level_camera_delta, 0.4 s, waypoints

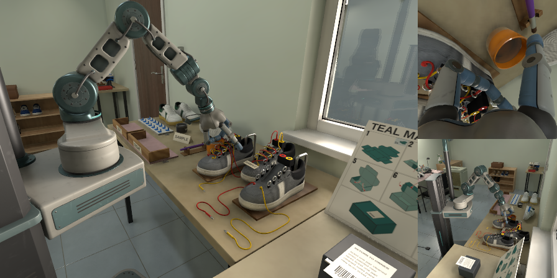R 56 358 933, 37 89 26, 71 -45 54, 0, tips 0 -7 127, 106 0 152, 0 7 127, -109 0 149. Base. Camera 456, 0 35 94, 100 0 0

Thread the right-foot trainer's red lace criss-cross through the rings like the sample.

R468450514489500507500t500504497i498500501m500494495r507500504 B500500500
